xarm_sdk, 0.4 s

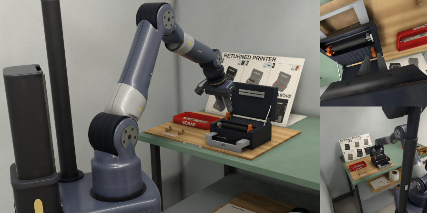R 567 325 130, 37 21 -91, -47 88 1, 23. Base. Camera -187 -1214 608, 29 92 -26, 95 -32 -5
arm.set_servo_cartesian([566.9, 324.9, 129.8, 179.4, 25.0, -152.2])
arm.set_gripper_position(176)
base.move(0.0, 0.0, 0.0)

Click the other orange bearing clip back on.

arm.set_servo_cartesian([574.1, 330.0, 115.4, 179.4, 25.0, -152.2])
base.move(-0.1, 0.0, 0.0)
